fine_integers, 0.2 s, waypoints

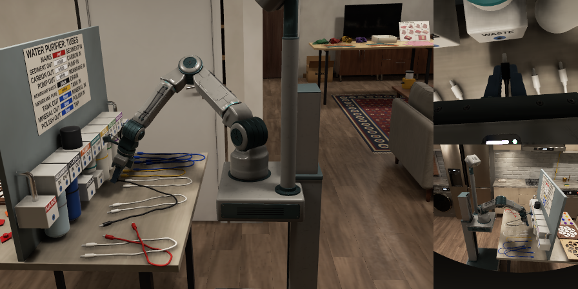R 599 -8 68, 44 -1 -90, -1 -100 0, 12. Base. Camera 22 1564 768, 10 -94 -33, -100 -9 -4
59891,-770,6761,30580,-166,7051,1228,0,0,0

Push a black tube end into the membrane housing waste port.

60991,-190,6732,30427,-158,7593,0,1,-1,7
